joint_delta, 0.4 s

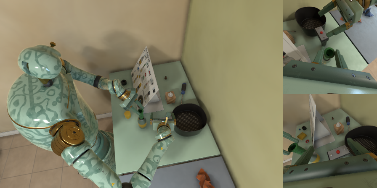R joints 48 62 -53 103 -84 46 -59, 519 -207 197, 38 76 -52, 89 -46 -2, 110. L joints 41 2 -56 115 55 -101 -132, 415 -125 212, 41 -59 -69, -82 -57 0, 35. Torso joints 343. Base. Camera 276 -597 1071, 19 55 -82, 90 -42 -8

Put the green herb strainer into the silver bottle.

L489511489489477537481495
